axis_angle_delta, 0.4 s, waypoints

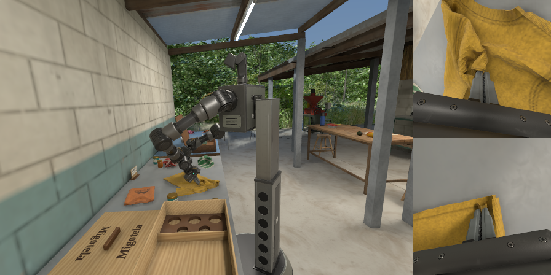R 570 14 21, 31 -28 -91, -25 -95 21, 2. L 330 163 23, -14 -51 -85, 22 82 -53, 2. Base. Camera -466 1198 602, 55 -81 -19, -83 -55 -5

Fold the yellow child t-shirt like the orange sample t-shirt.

right position: 0.0 0.0 0.0; gripper: 2.7
left position: 0.1 -0.1 0.0; rotation: -0.91 -0.40 0.10 0.1; gripper: 2.4
base: 0.0 0.0 0.0
